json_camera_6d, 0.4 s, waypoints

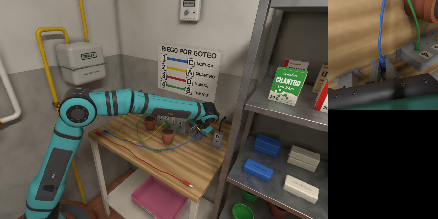R 185 144 1038, -8 57 81, -75 -57 33, 14. Camera 654, 2 -89 -46
{"arm": {"position": [0.185, 0.144, 1.038], "rotation": [-0.654, 0.584, -0.481, -0.752, -0.573, 0.326], "gripper": 0.014}}

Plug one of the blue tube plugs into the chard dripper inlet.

{"arm": {"position": [0.187, 0.143, 1.039], "rotation": [-0.656, 0.591, -0.471, -0.751, -0.573, 0.328], "gripper": 0.000}}
